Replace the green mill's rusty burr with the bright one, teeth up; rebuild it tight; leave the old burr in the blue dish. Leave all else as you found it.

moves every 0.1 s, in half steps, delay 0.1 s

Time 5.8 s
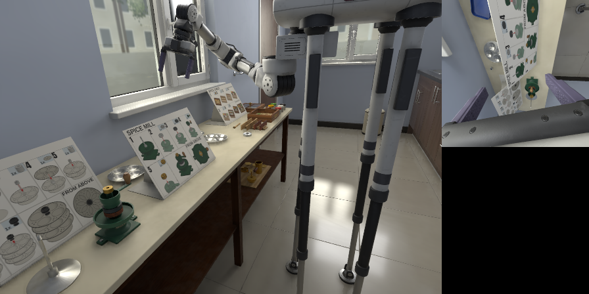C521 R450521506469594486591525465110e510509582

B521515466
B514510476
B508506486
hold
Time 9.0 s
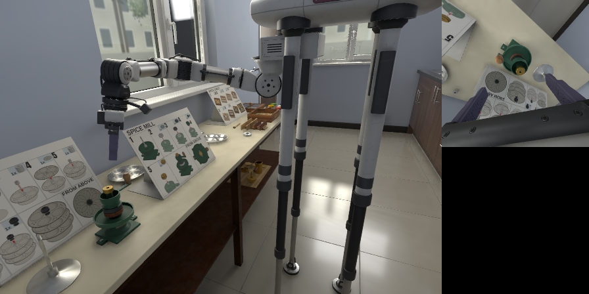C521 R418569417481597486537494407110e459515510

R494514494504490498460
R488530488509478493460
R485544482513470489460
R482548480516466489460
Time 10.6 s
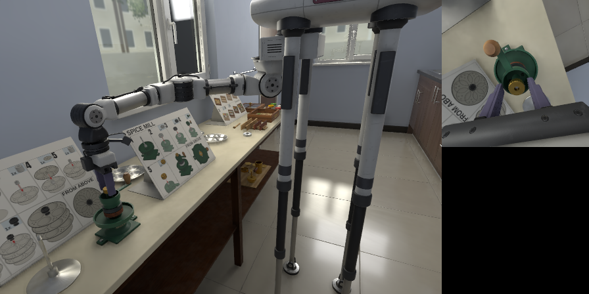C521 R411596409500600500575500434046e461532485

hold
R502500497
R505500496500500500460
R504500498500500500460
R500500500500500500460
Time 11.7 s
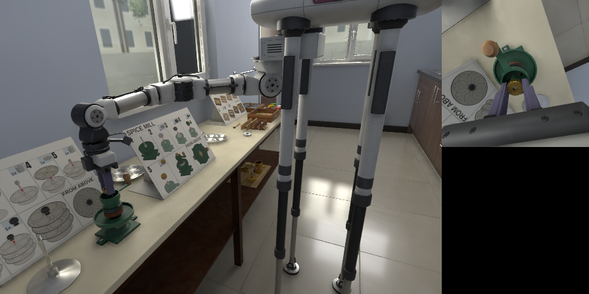C521 R411596409500600500575500434026e461532485

R500500500500452500500
R500500500498436499500
R500500500498416499500e499498497
R500500500498400499500
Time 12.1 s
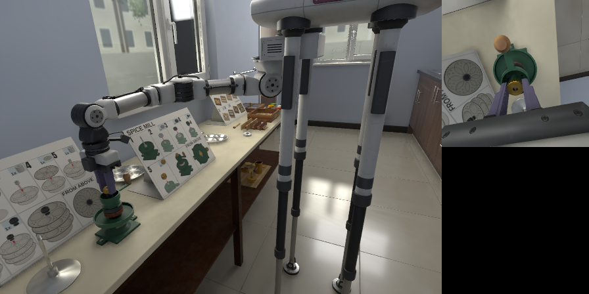C521 R411596409500600500592500460026e461533484

R500500500498394499500
R500500500498392499500
R500500500498392499500
R500500500498392499500
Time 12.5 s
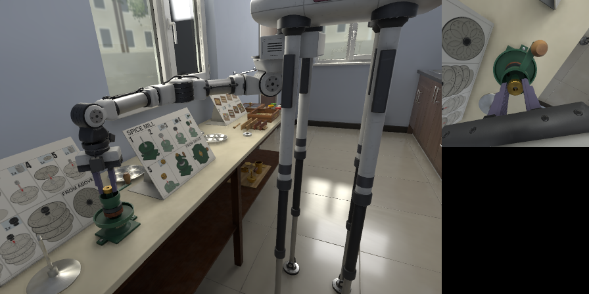C521 R411596409500600500594500533026e461534484

R500500500497394501500
R500500500497394501500
R498500499498392499500
R498500499500392500500
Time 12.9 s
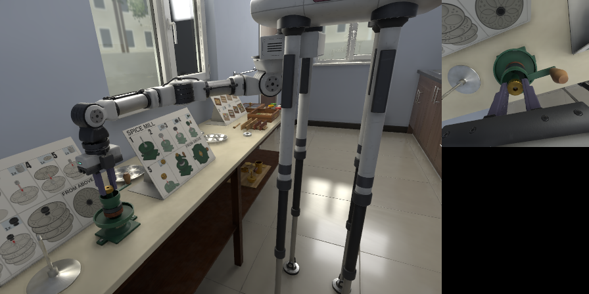C521 R411596409500600500545500590026e461535485

R498500499497392501500
R498500499497392501500
R498500499497392501500
R498500499497400501511
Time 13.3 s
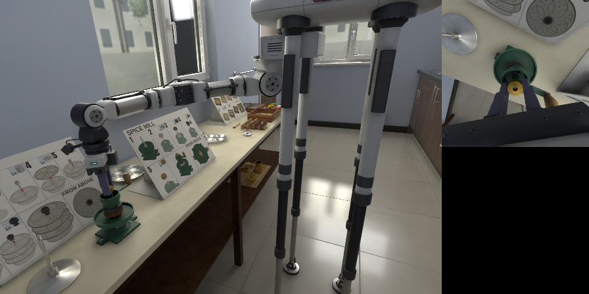C521 R411596409500600501469499595026e461537484

R498500499497436501500
Re499470502
hold
R501500498500508500500e499470502
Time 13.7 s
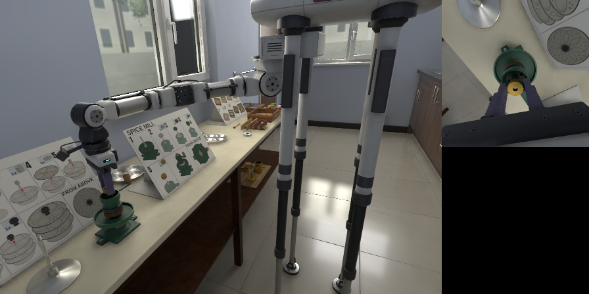C521 R411596409500600501428499570037e461537484

R501500498500544500500
R500498500500586500500
R500502500500608500500
R499500502500614500500
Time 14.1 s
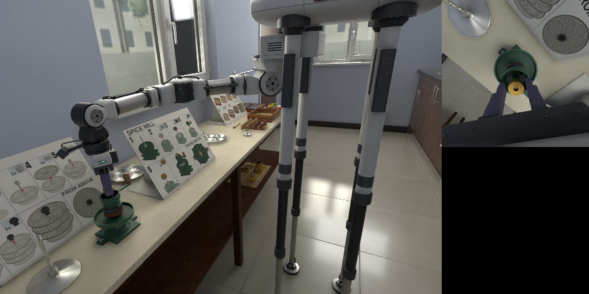C521 R411595409500600500453500588037e461534484

R500500500500614500500
R500500500501614498500
R501500498501612498500
R500500500501612498500
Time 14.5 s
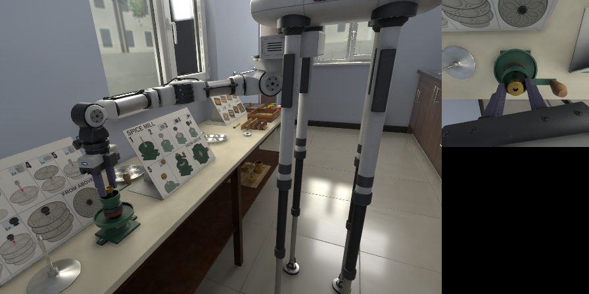C521 R411596409500600500533500595037e461536484

R500500500500612500500
R500500500502614501500
R500500500503614499500
R500500500501614498500
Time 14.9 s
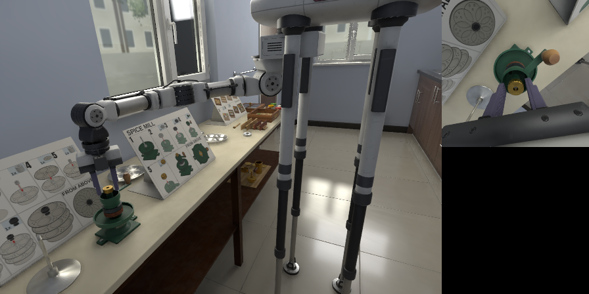C521 R411596409500600500591500541037e461538485

R500500500500612500500
R500500500500612500500
R500500500500612500500
R500500500501614498500e496458502
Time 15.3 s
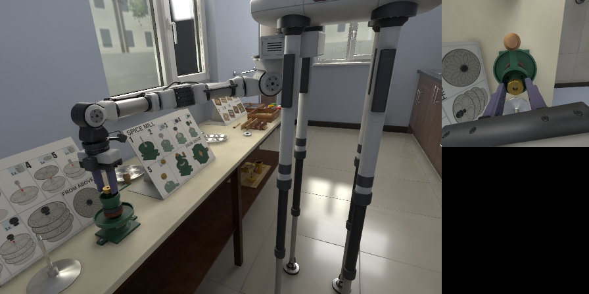C521 R411595409500600500592500462037e461539484

R500500500501614498500
R498496503502614501500
R503502499500612500500
R500500500500612500500
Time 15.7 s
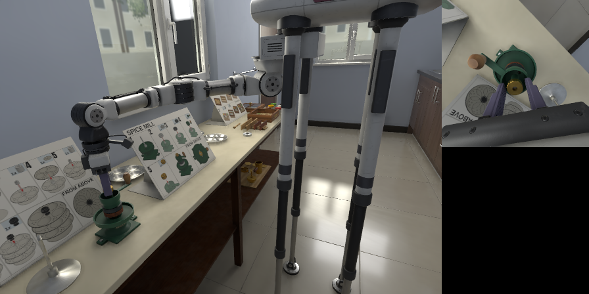C521 R411595409500600500535500406037e461535485

R500500500501614498500
R500500500501614498500
R500500500500612500500
R500500500500612500500
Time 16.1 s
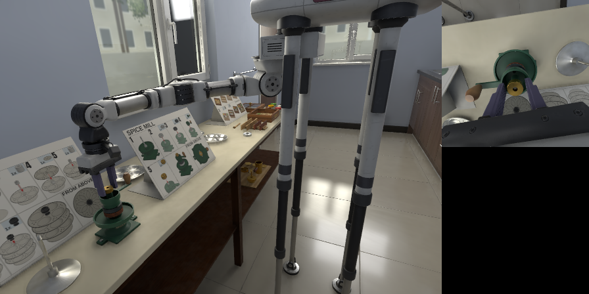C521 R411595409500600500456500410037e461536484

R500500500500614500500
R500500500500614500500
R500500500501612498500
R500500500501604498500
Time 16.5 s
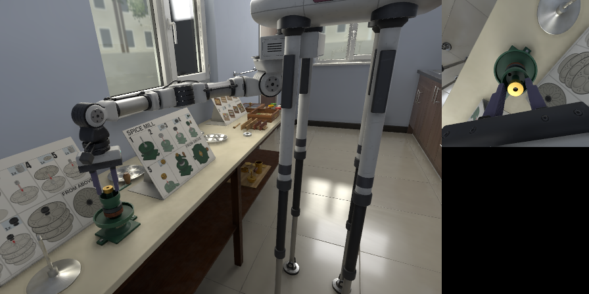C521 R411596409500600500404500471037e461538485

R500502500502568501500
hold
R500500500500504500500
hold
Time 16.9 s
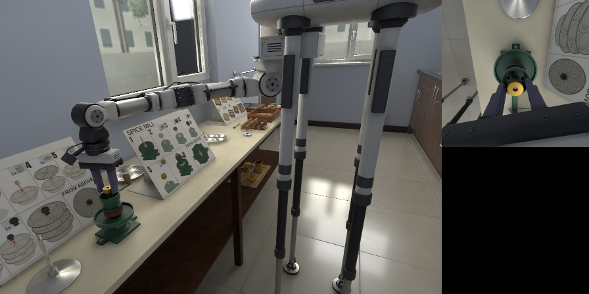C521 R411596409499600500402499521037e461539484

R500500500500500500463
R500500500
hold
hold
hold
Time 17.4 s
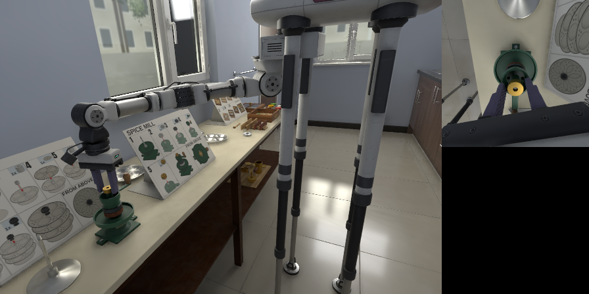C521 R411596409500600500402500521033e461539484

hold
R500500500500492500500
R500500500500454500500
R500500500500412500500
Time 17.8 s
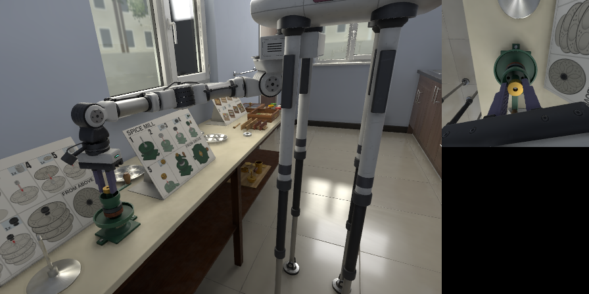C521 R411596409500600500402500519026e461539484

R500500500500392500500e500496500
R500500500498388499500
R500500500498388499500
R500500500497386501500e496496502
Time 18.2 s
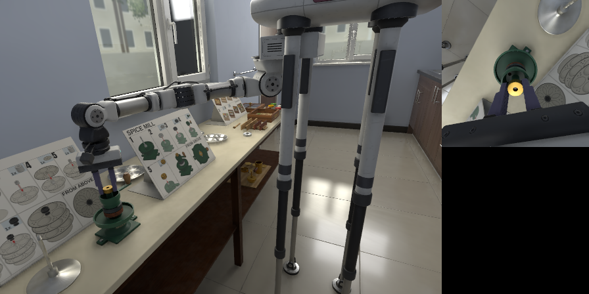C521 R411596409500600500413500451026e461539484

R498500499499386502500
R498500499499386502500
R498500499497388501500e499498502
R498500499497388501500
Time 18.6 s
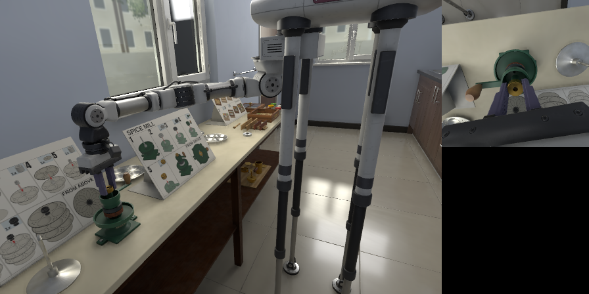C521 R411595409500600500476500403026e461539485

R498500499497386501500
R499500497497386501500e498498499
R499500497497386501500
R499500497497386501500
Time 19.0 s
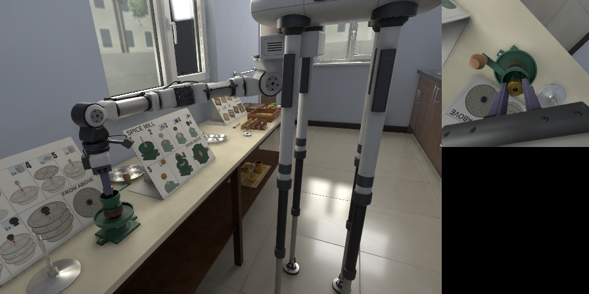C521 R411595409500600500554500416026e461538485

R499500497498386499500e502494501
R499500497498388499500
R499500497498388499500
R499500497498386499500
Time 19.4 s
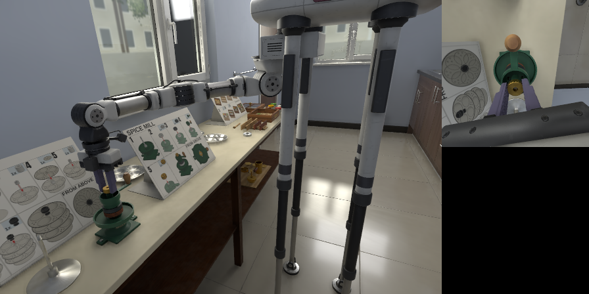C521 R411595409500600501598500482026e461537484

R499500497498386499500e502498501
R501500498498386499500
R501500498498386499500e500496500
R501500498498386499500
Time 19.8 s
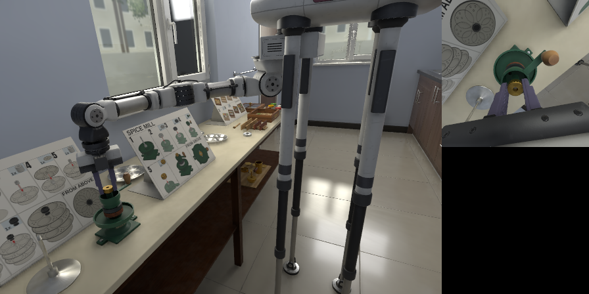C521 R411595409500600501580500560026e461538484

R501500498498386499500
R501500498498388499500e500498500
R501500498498388499500
R501500498498386499500
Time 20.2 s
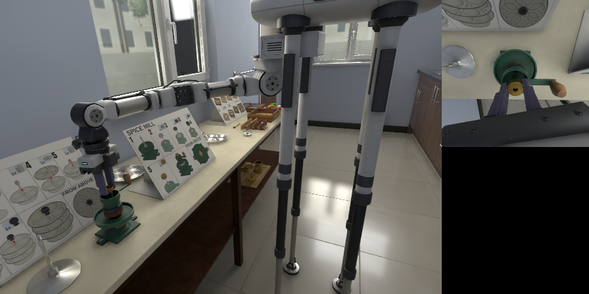C521 R411595409500600501511499599026e461537484

R501500498498386499500e501498503
R501500498498394499511
R501500498498432499500
R501500498498474499500
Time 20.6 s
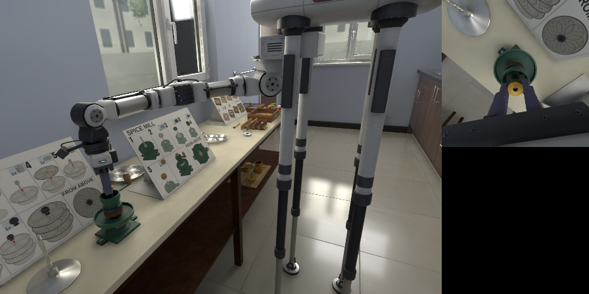C521 R411595409500600501436499577026e461537484

hold
R499500502500508500500
R499500502500546500500
R500500500500586500500e499494502
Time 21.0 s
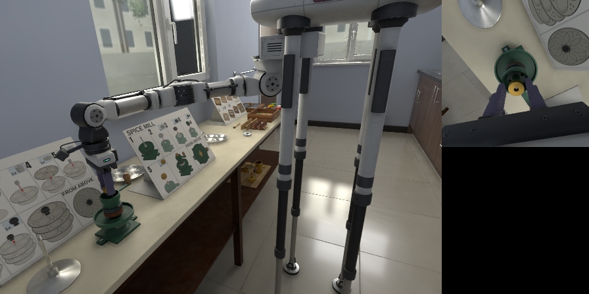C521 R411595409500600501429500571037e461537484

R500500500500608500500
R500498500500612500500
R500500500501614498500
R500500500501614498500e501498498
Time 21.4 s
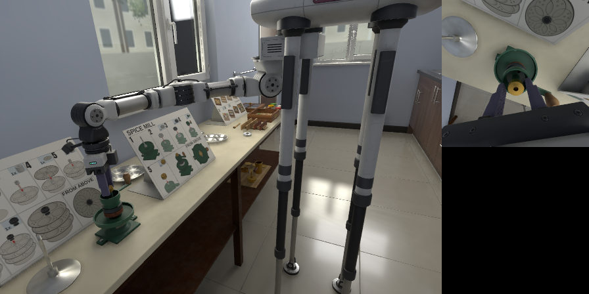C521 R411595409500600500491500600037e461537485

R500500500501614498500
R500500500502612501500
R500502500502612501500
R500500500500612500500e497496501
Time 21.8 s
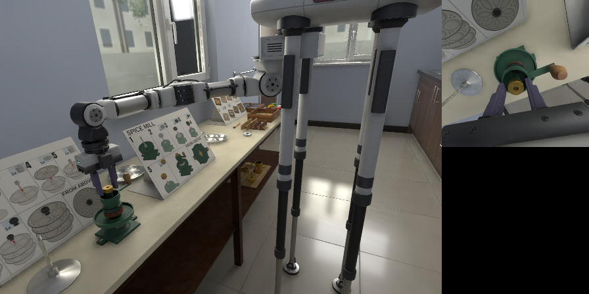C521 R411595409500600500567500574037e461537484

R500498500500614500500
R500498500501614498500
R500502500501612498500
R500502500501612498500e502500501
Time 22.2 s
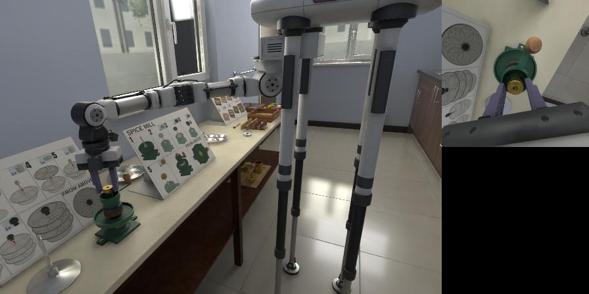C521 R411595409500600500600500502037e461537484

R500500500500614500500
R500498500500614500500
R502502501501612498500e499502502
R500500500501612498500
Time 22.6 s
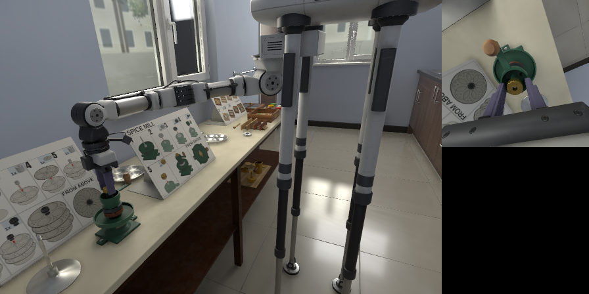C521 R411595409500600499570500429037e461538485

R500500500502614501500
R500498500502614501500e500500500
R500500500500612500500
R498500499500612500500
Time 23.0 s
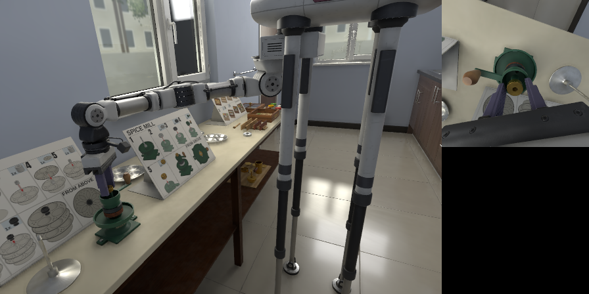C521 R411595409500600500496500400037e461538485

R500502500501614498500e501498498
R500500500501614498500
R499498502500612500500
R500498500500612500500
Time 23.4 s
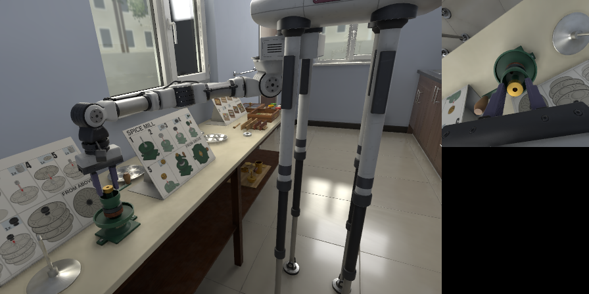C521 R411595409500600500424500435037e461538484

R500500500500614500500e498500499
R500502500502606501500
R500500500502568501500
hold
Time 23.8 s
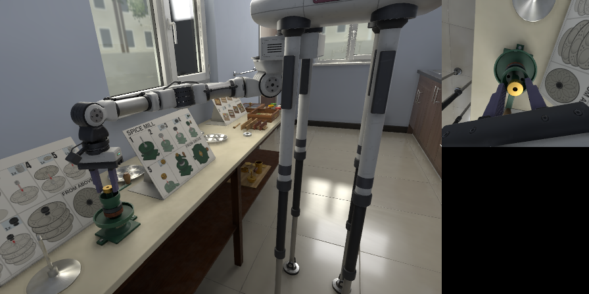C521 R411595409500600500400500509037e461539484

R500500500
hold
R500500500500500500463
R500500500
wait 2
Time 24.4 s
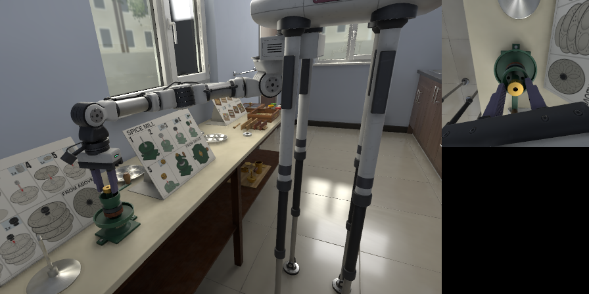C521 R411595409499600500402499520037e461539484

hold
hold
R500500500500492500500
R500500500498454499500
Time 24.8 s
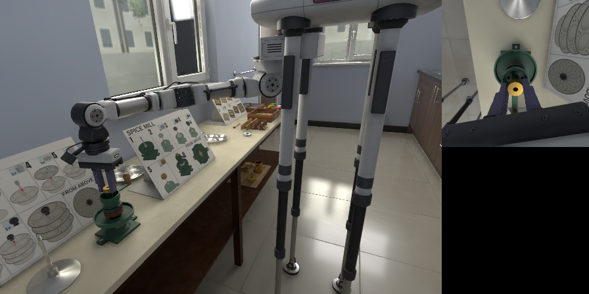C521 R411595409499600500402499520027e461539484

R500500500498414499500
R500500500500392500500e500492500
R500500500500388500500
R500500500500386500500
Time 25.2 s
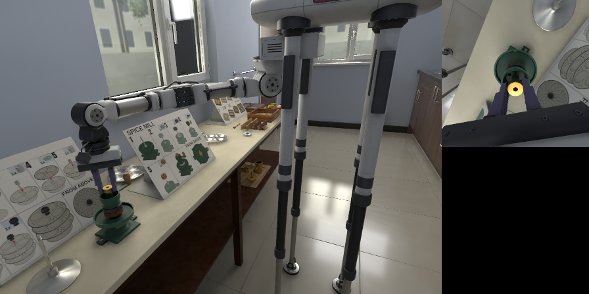C521 R411595409500600500408500460027e461539484

R500500500500386500500
R498500499498388499500e502494501
R498500499497388501500
R498500499497386501500
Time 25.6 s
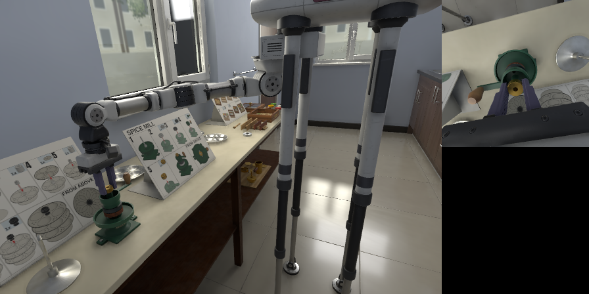C521 R411595409500600500466500406027e461539484

R498500499497386501500
R498500499497388501500e497494501
R498500499497388501500
R499500497497386501500
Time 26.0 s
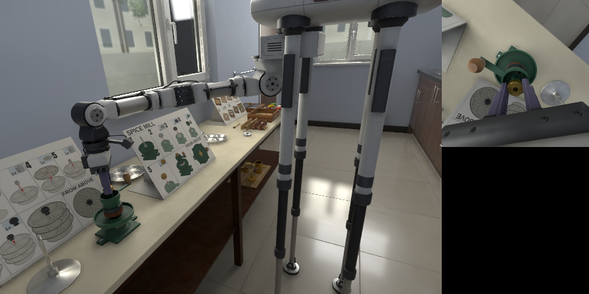C521 R411595409500600500546500411027e461538485

R499500497497386501500
R499500497497386501500e498494499
R499500497498386499500
R499500497498386499500
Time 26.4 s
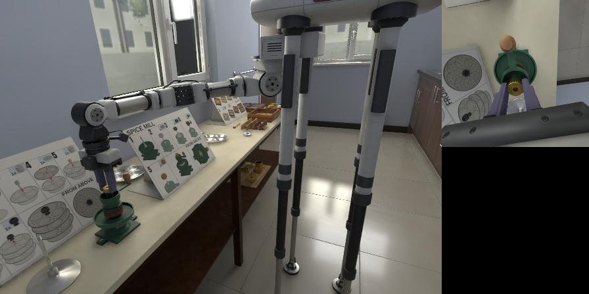C521 R411595409500600500596500473027e461538485

R499500497498388499500
R500500496498388499500e503496499
R500500496498386499500
R502500497498386499500
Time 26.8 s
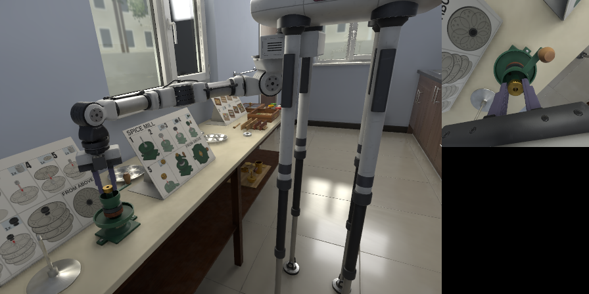C521 R411595409500600500586500551027e461537485

R502500497498386499500e502498501
R502500497498386499500
R502500497497386501500
R502500497497388501500e498496503
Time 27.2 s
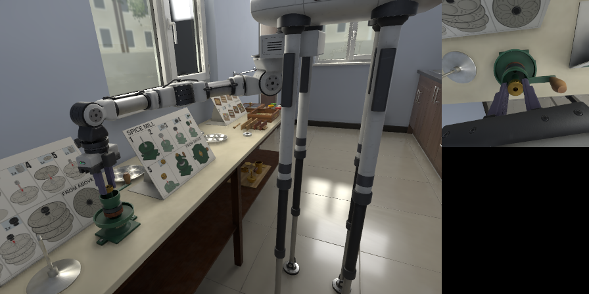C521 R411595409500600501521499598027e461537484

R501500498498388499500
R501500498498386499500
R503500499498394499510
R503500499498432499500
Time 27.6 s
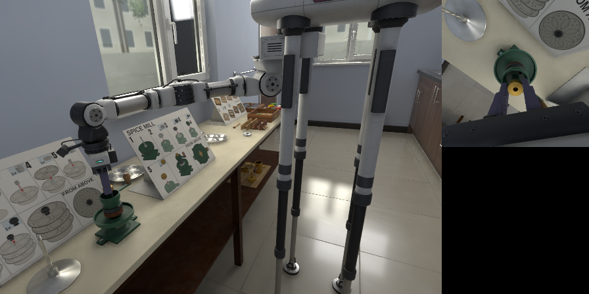C521 R411595409500600501443499582027e461537484

R503500499498474499500e498492503
hold
hold
hold
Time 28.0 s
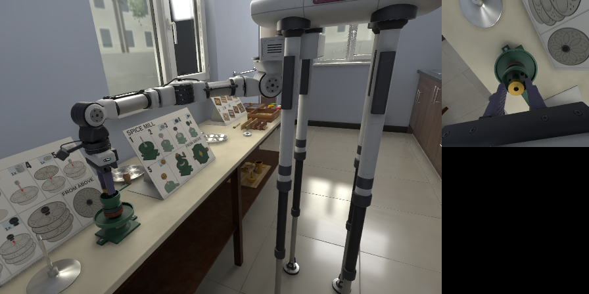C521 R411595409500600500428500569037e461536484

R497500501500508500500
R497500501500544500500
R500500500500586500500
R500500500500608500500
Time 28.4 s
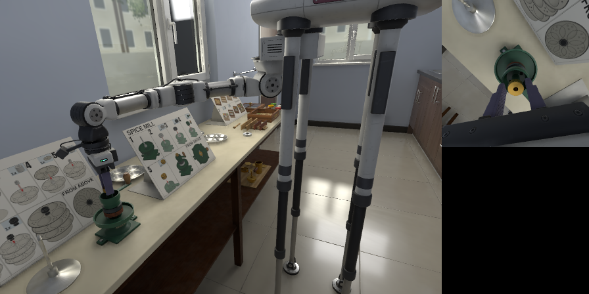C521 R411595409500600500444500583037e461536484

R500500500501614498500e501498498
R500500500501614498500
R500500500503612499500
R502502501503612499500
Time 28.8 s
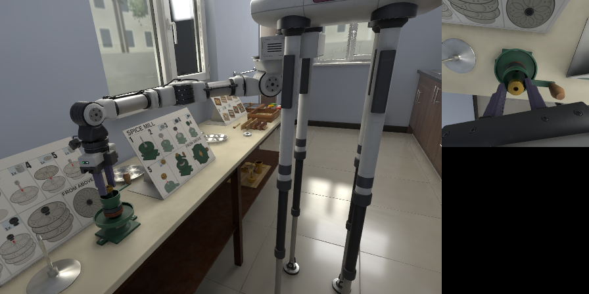C521 R411595409500600500522500598037e461536484

R500500500502614501500e501500503
R500500500500614500500
R500498500500612500500e499498502
R500502500501612498500
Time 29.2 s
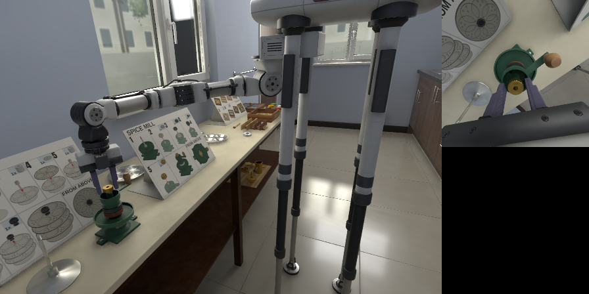C521 R411595409500600500586500551037e461537484

R500500500500614500500
R500500500500614500500e498498503
R500500500501612498500
R500500500501612498500
